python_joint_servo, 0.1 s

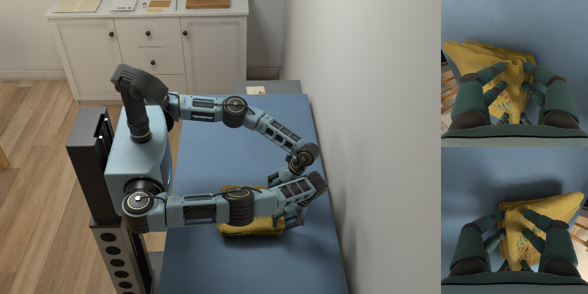R joints 89 -1 -116 38 -54 95 34, 501 -59 66, -45 0 -89, -89 -1 45, 26, tips 18 -21 131, 19 21 131, -19 21 131, -19 -21 131. L joints 86 5 -107 43 -64 97 36, 500 80 67, -45 0 -89, 89 1 -45, 26, tips 19 21 131, 19 -21 131, -19 -21 131, -19 21 131. Torso joints 655. Base. Camera 323 -964 1290, -2 73 -69, 100 0 -3
right.servo_j([1.545, -0.010, -2.032, 0.656, -0.943, 1.660, 0.585])
right.gripper.move(0.026)
right.move_thumb(0.018, -0.021, 0.131)
right.move_index(0.019, 0.021, 0.131)
right.move_middle(-0.019, 0.021, 0.131)
right.move_ring(-0.019, -0.021, 0.131)
left.servo_j([1.504, 0.096, -1.864, 0.753, -1.117, 1.697, 0.636])
left.gripper.move(0.026)
left.move_thumb(0.019, 0.021, 0.131)
left.move_index(0.019, -0.021, 0.131)
left.move_middle(-0.019, -0.021, 0.131)
left.move_ring(-0.019, 0.021, 0.131)
torso.move(0.655)
base.move(0.000, 0.000, 0.000)

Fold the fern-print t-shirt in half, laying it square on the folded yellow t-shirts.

right.servo_j([1.544, -0.016, -2.032, 0.642, -0.943, 1.666, 0.579])
right.gripper.move(0.030)
right.move_thumb(0.018, -0.024, 0.131)
right.move_index(0.019, 0.023, 0.131)
right.move_middle(-0.019, 0.024, 0.131)
right.move_ring(-0.019, -0.023, 0.131)
left.servo_j([1.503, 0.092, -1.864, 0.743, -1.118, 1.700, 0.630])
left.gripper.move(0.031)
left.move_thumb(0.019, 0.024, 0.131)
left.move_index(0.019, -0.023, 0.131)
left.move_middle(-0.019, -0.024, 0.131)
left.move_ring(-0.019, 0.023, 0.131)
